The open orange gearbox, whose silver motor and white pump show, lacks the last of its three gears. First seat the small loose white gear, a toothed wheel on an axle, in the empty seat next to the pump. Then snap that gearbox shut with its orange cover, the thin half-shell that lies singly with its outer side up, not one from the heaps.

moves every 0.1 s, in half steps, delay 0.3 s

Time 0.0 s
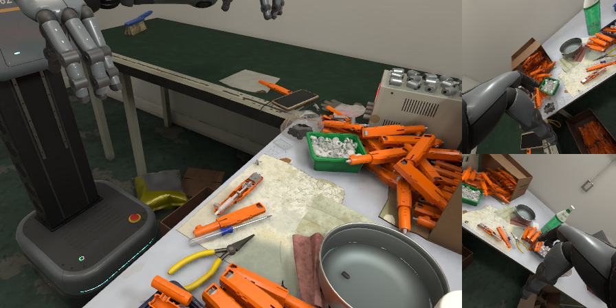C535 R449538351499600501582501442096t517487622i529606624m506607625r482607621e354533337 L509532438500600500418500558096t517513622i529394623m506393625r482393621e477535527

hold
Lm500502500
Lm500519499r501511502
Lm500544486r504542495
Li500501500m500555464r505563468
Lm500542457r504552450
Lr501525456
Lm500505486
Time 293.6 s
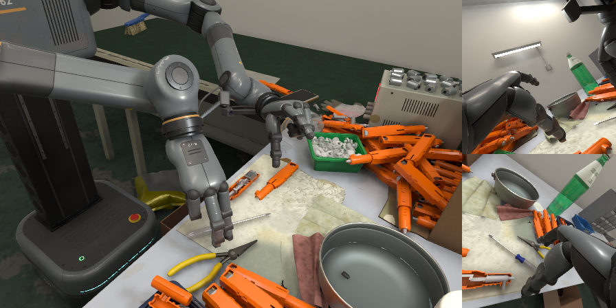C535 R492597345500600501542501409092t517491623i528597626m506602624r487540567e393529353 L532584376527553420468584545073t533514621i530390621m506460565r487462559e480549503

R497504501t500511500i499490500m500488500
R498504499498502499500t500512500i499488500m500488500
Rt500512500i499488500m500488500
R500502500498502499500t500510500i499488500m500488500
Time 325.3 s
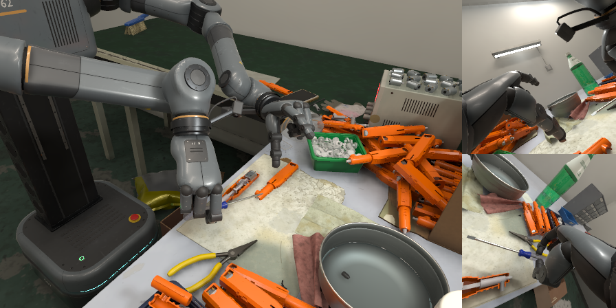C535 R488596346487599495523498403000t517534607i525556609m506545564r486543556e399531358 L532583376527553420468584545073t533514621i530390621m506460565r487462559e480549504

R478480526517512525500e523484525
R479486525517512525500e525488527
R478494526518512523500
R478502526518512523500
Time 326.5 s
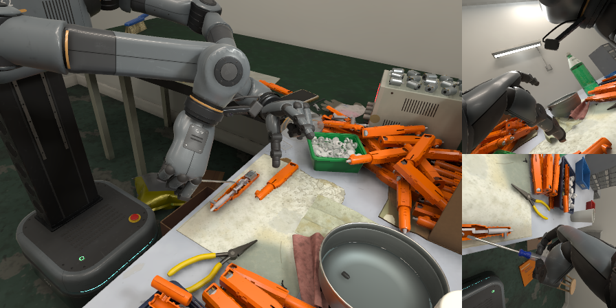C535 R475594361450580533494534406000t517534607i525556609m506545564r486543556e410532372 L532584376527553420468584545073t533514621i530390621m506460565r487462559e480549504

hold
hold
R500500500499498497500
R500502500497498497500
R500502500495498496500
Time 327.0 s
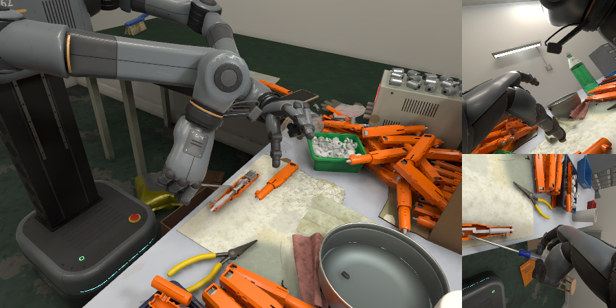C535 R475595361450580533494534406000t517534607i525556609m506545564r486543556e410533373 L532584376527553420468584545073t533514621i530390621m506460565r487462559e480549504

R501502498496498494500
R500504500497498495500
R500504500497498497500
R501502498497498497500
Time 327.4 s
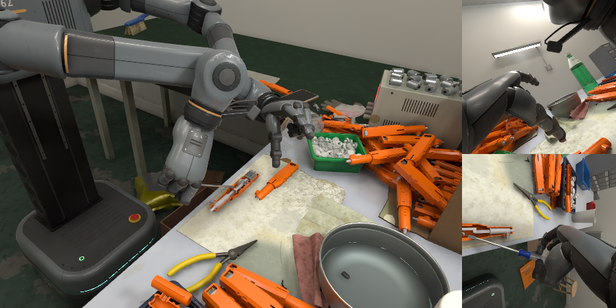C535 R475596361451582529496532405000t517534607i525556609m506545564r486543556e408532370 L532584376527553420468584545073t533514621i530390621m506460565r487462559e480549504

R500502500497498495500
R500502500496498494500
R501502498495498496500
R500502500
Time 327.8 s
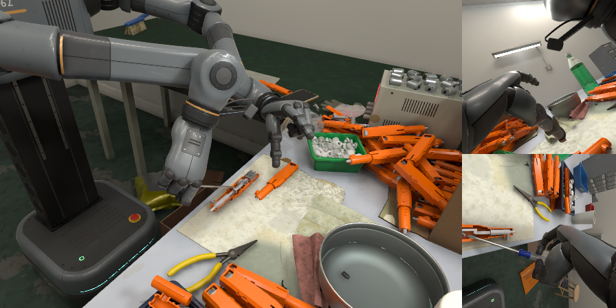C535 R475596360454584527498530405000t517534607i525556609m506545564r486543556e407532368 L532584376527553420468584545073t533514621i530390621m506460565r487462559e480549504

hold
hold
hold
hold
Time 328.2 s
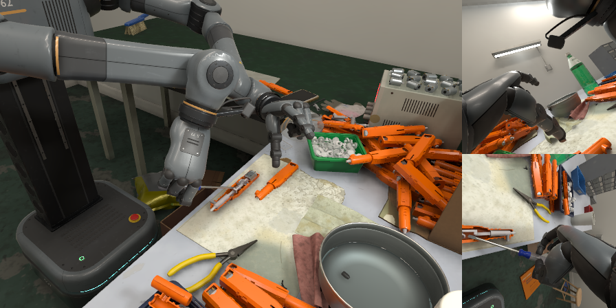C535 R475597360455586524500527404000t517534607i525556609m506545564r486543556e406532367 L532584376527553420468584545073t533514621i530390621m506460565r487462559e480549504

R500502500
hold
R501502498
R501502498
R500502500
R502502501
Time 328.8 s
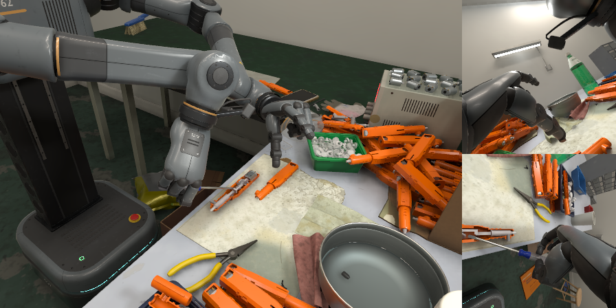C535 R475597360455586524500527404000t517534607i525556609m506545564r486543556e407533367 L532584376527553420468584545073t533514621i530390621m506460565r487462559e480549504

hold
hold
hold
R500500500
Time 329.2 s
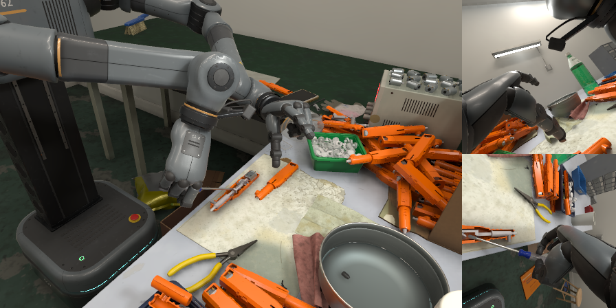C535 R476598360455586524500527404000t517534607i525556609m506545564r486543556e407533368 L532584376527553420468584545073t533514621i530390621m506460565r487462559e480549504

R502502501
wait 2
R501500503
R501502503
R502502501
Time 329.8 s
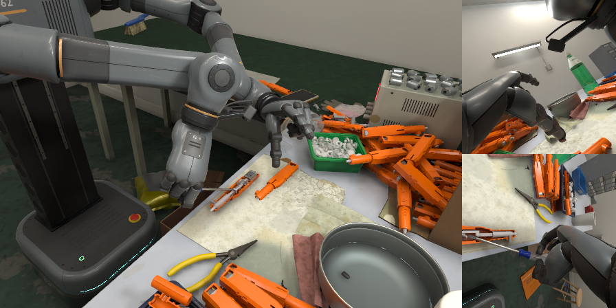C535 R476598360455586524500527404000t517534607i525556609m506545564r486543556e407533368 L532584376527553420468584545073t533514621i530390621m506460565r487462559e480549504

hold
R502500501
hold
R502500501
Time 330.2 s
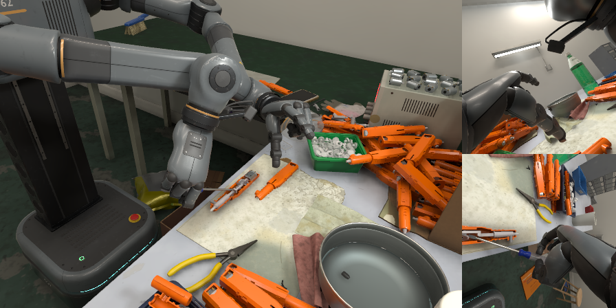C535 R476599361455586524500527404000t517534607i525556609m506545564r486543556e407533368 L532584376527553420468584545073t533514621i530390621m506460565r487462559e480549504

hold
hold
hold
hold
